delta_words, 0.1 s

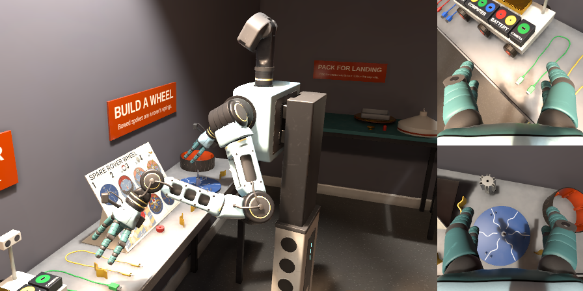R -106 585 1738, -60 74 30, 27 -17 95, 112, tips 19 -66 131, 19 66 131, -19 66 131, -19 -66 131. L -300 585 919, -56 74 -36, -37 17 91, 112, tips 19 66 131, 19 -66 131, -19 -66 131, -19 66 131. Base. Camera 762, 1 30 95, 100 -2 0

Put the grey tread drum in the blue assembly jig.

R left 1 down 1 tipaway 0t500500500i500500500m500500500r500500500 L left 1 down 1 tipaway 0t500500500i500500500r500500500 B542482542
